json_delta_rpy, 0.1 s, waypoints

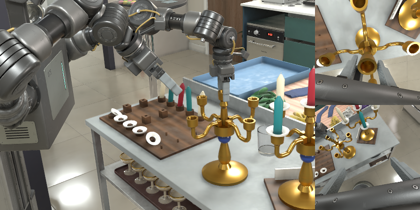R 498 -278 525, 55 30 -78, 39 -92 -8, 110. L 675 117 320, 1 1 -100, 18 -98 -1, 49. Camera 541 -1300 889, -6 92 -39, 100 4 -7

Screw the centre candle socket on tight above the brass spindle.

{"right": {"position": {"x": -0.4, "y": 0.4, "z": 0.1}}, "left": {"position": {"x": 0.1, "y": 0.2, "z": -0.5}, "rotation": {"roll": -0.4, "pitch": 0.0, "yaw": 49.6}}}
